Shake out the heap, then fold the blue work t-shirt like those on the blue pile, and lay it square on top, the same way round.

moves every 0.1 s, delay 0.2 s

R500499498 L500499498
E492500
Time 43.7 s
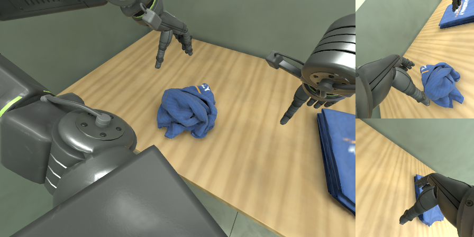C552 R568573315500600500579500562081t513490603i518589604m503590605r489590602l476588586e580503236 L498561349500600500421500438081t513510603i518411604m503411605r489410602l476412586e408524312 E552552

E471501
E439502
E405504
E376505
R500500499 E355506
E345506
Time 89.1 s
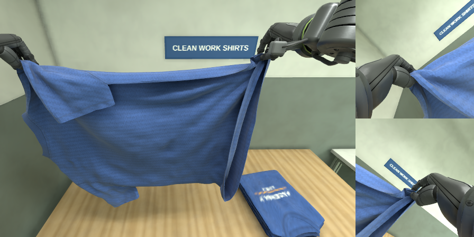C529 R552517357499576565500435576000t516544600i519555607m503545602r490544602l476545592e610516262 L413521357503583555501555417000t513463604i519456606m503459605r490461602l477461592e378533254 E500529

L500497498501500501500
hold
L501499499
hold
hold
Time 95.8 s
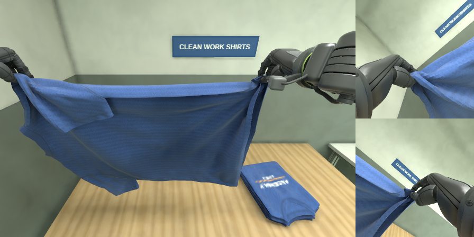C528 R553528351500576565500435576000t516544600i519555607m503545602r490544602l476545592e616522265 L412528351500582558500558418000t513463604i519456606m503459605r490461602l477461592e376540254 E500529

hold
hold
hold
R500498495
hold
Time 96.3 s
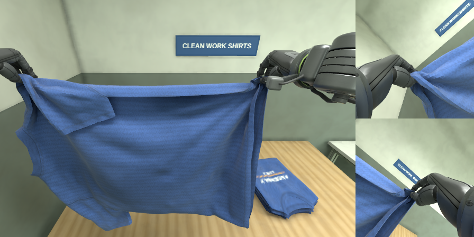C529 R553529353500577564501436577000t516544600i519555607m503545602r490544602l476545592e614522261 L412529352500582557500557418000t513463604i519456606m503459605r490461602l477461592e375539249 E500529

hold
hold
hold
hold
hold
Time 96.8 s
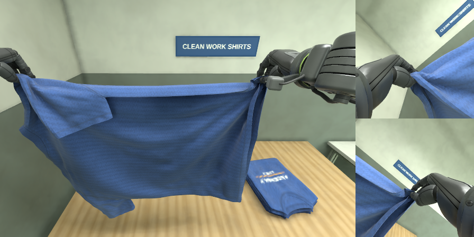C528 R553528352500576564500436576000t516544600i519555607m503545602r490544602l476545592e615522263 L412529352500582557500557418000t513463604i519456606m503459605r490461602l477461592e375539251 E500529

hold
hold
hold
hold
L501500500
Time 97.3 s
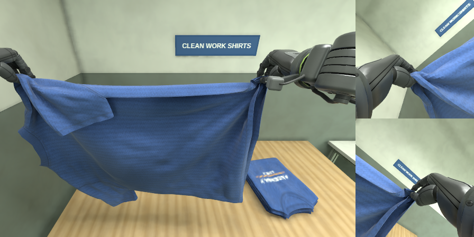C529 R553529352500577564500436577000t516544600i519555607m503545602r490544602l476545592e614522262 L412529352500582557500557418000t513463604i519456606m503459605r490461602l477461592e375539250 E500529

hold
hold
hold
hold
hold
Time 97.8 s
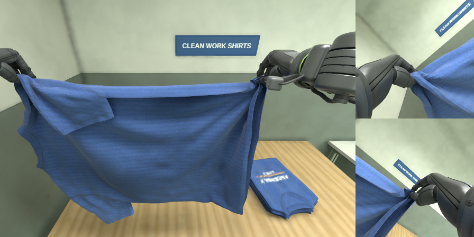C529 R553529352500577564500436577000t516544600i519555607m503545602r490544602l476545592e614522262 L412529352500582557500557418000t513463604i519456606m503459605r490461602l477461592e375539250 E500529

hold
hold
hold
hold
hold
